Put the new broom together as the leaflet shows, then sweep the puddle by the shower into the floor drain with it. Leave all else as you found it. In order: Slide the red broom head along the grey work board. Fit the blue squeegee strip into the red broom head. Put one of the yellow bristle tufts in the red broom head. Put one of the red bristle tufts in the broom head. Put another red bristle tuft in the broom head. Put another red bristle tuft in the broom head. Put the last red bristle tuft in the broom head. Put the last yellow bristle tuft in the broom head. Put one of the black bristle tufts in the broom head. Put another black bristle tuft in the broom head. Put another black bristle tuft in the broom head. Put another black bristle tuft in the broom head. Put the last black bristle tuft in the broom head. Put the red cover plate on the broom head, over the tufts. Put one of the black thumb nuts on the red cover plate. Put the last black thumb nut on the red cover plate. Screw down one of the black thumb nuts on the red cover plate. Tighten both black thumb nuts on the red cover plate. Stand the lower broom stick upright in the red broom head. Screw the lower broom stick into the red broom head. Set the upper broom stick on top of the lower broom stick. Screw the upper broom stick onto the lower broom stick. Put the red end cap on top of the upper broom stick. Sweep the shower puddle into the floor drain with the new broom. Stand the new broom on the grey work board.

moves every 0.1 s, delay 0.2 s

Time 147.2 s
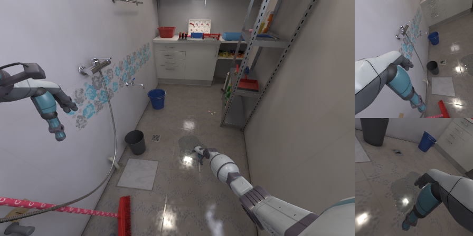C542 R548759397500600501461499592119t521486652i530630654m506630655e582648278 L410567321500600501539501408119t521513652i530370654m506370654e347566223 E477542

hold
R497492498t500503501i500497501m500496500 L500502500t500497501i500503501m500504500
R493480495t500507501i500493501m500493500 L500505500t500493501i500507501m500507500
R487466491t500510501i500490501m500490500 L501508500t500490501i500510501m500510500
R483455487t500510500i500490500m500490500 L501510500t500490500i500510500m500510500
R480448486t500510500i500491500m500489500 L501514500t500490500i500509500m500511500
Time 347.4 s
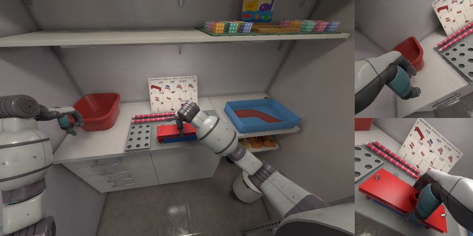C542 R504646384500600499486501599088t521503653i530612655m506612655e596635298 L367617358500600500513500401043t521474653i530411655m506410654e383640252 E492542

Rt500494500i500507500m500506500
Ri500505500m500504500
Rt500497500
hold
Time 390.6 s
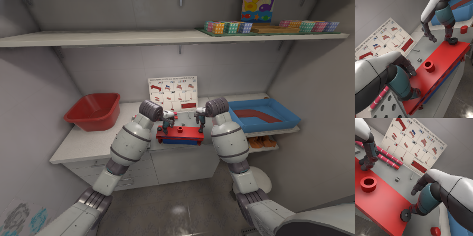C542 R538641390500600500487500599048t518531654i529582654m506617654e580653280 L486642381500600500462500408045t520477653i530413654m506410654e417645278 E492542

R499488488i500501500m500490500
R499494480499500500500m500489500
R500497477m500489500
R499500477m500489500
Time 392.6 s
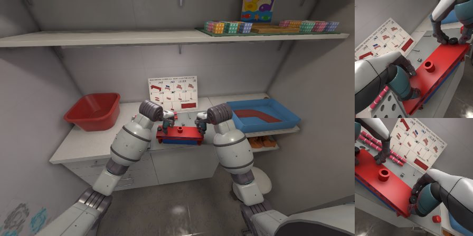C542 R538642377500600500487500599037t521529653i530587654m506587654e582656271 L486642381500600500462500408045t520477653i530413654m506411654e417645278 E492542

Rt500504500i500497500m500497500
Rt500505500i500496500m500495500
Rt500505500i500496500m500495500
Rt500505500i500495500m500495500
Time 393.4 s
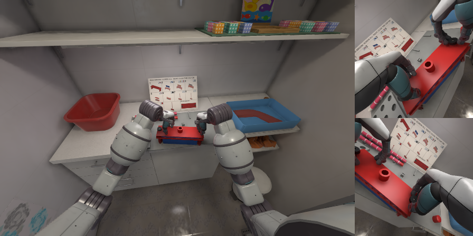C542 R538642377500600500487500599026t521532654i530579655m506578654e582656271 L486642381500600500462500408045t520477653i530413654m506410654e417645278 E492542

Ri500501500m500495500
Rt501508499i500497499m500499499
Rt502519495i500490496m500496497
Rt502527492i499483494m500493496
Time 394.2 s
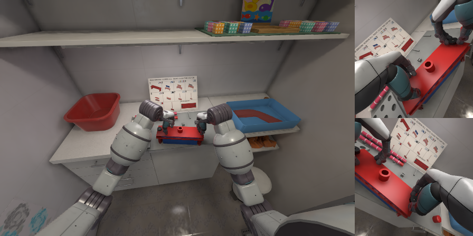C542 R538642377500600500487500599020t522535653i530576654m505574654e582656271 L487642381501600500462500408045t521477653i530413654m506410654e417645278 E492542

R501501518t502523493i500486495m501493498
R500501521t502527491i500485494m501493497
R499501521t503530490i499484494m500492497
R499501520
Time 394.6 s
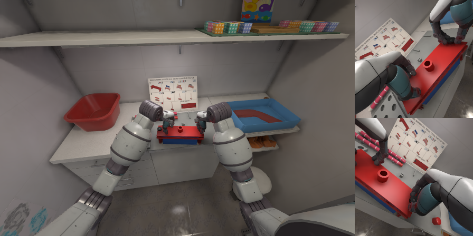C542 R538642380500600500487500599020t521533653i530574654m506573654e582655273 L486642381501600500462501407044t522475653i530411654m506410654e417645278 E492542

R498501520i499486495
R498501520
R498501517
R498501511
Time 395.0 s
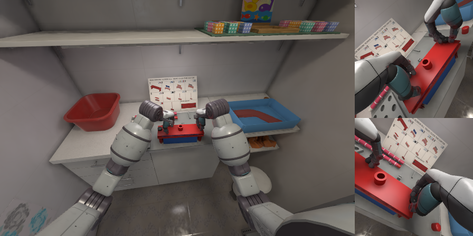C542 R538642387500600499487501599019t519533653i530572654m505573654e581654278 L486642382501600501463501407041t524471653i529409655m506410654e417645278 E492542

hold
hold
R498501504500500501500t505524493i499491496m501494497
R498501503t502508498i500497499m500498499
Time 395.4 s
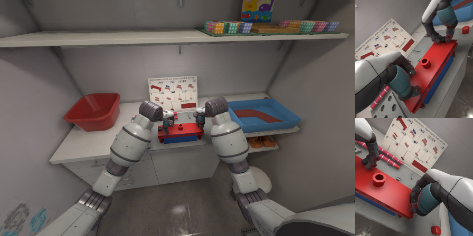C542 R538642389500600499487501599019t519533653i530572653m505573654e580653280 L486642382501600501463502407041t524470652i529408655m506410654e417645277 E492542

Rt500499500i500501500m500501500
hold
R499498503500500503500t501500500i500501500m500501500
R500494502499500507500i500501500m500501500
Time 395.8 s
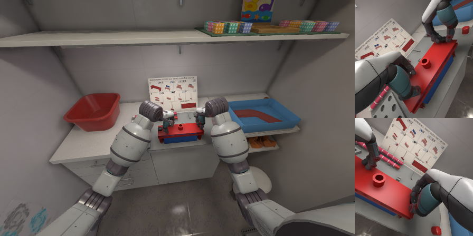C542 R537642389500600499487501599023t518531653i530573654m505574654e580653279 L486642382501600501463502407041t524470652i529408655m506410654e417645277 E492542

R502490502499500511500t501499500i500503500m500503500
R502489500499500513500t501496499i500509500m500509500
R500492495499500510500t502494500i500513501m500512501
R497495490t502497500i500511501m500510500
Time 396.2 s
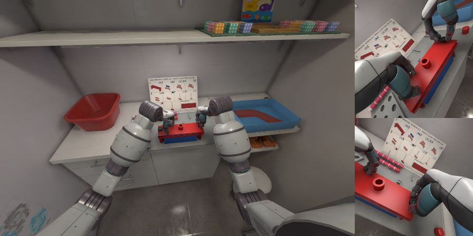C542 R537639389489599499487500599026t519530653i530575653m505577654e579653279 L487642381501600501463502407041t524470652i530408655m506410654e417645277 E492542

R496497487t501500500
R496499488m501502500
R498501493i500501500
R499501498t501501500
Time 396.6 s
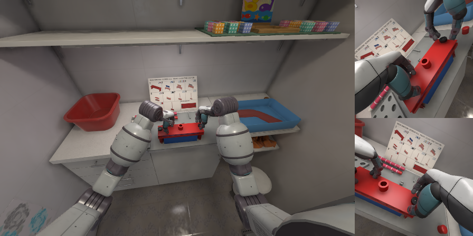C542 R536636384482598499487499599042t521526653i530588654m505588654e578655277 L486642381501600501463502407041t524470652i530408655m506410654e417645277 E492542

hold
hold
hold
R500503501
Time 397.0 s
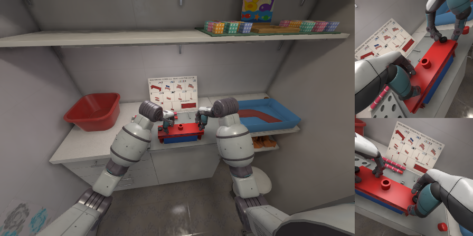C542 R536636383483598498487499599041t522527653i530588654m506589654e578655275 L486642381501600501463502407041t524470652i530408655m506410654e417645277 E492542

R500505499
R500507499
R500506500
hold
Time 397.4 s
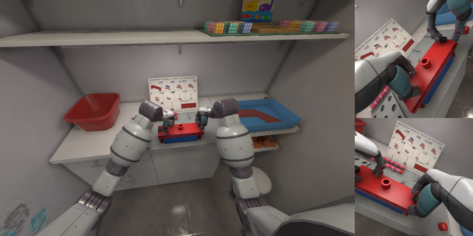C542 R536637382483598498487499599041t522527653i530588654m506589654e578655275 L486642381501600501463502407041t524470652i530408655m506410654e417645277 E492542

R500505501
hold
Rm499500501
hold
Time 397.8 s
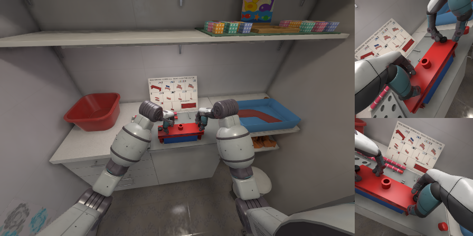C542 R536637382483598499487499599041t522527653i530588654m506589654e578656274 L486642382501600501463502407041t524470652i530408655m506410654e417645277 E492542

hold
R502505501
R506505501498500501500
R509504499
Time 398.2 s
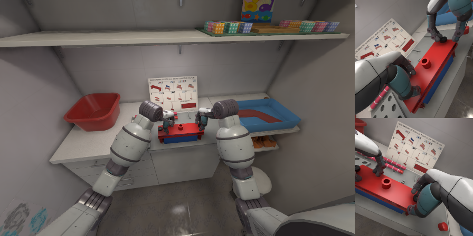C542 R536637382483599499486498599041t522527653i530588654m506589654e578656274 L487642382501600501463502407041t524470652i530408655m506410654e418645277 E492542

R509504496m499499501
R507505493
R504505492
R500505492m499497500
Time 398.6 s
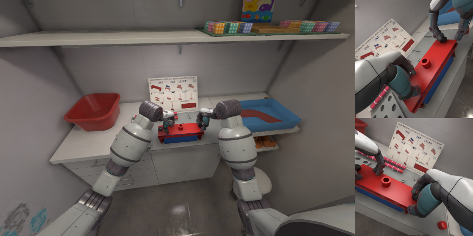C542 R538637380482598499486499599042t522527653i530588654m506591655e580656272 L487642381501600501463502407041t524470652i530407655m506410654e418645277 E492542

R496505493
R492504496m500495499
R490504500
R490503505m500498500
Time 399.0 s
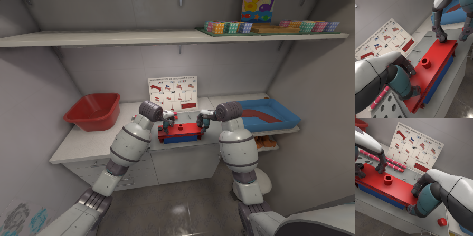C542 R537637377482598499486498599042t522527653i530588654m505590655e580657270 L486642382501600501463502407041t524470652i529408655m506410654e417645277 E492542

R492503509
R495503511m500502501
R499504512m500504501
R503504511m500507502
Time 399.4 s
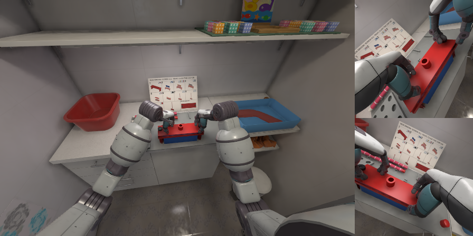C542 R534637379482598498486500599038t522527653i530588654m505583653e578657272 L486642381501600501463502407041t524470652i529408655m506410654e417645277 E492542

R506504510m500507502
R509504506m500508502
R510504503m500507502
R510505499m500507502
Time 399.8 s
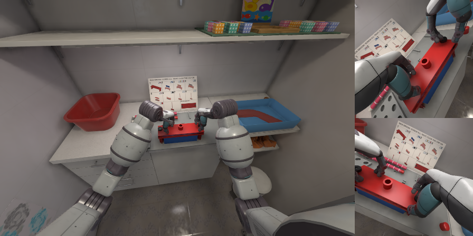C542 R535637382482598498486500599039t522527653i530588654m506585653e578656274 L486642382501600501463502407041t524470652i530408655m506410654e418645277 E492542

R511505496m499507502
R509505493
R507505492m498504502
R503505493499501499500m498501501
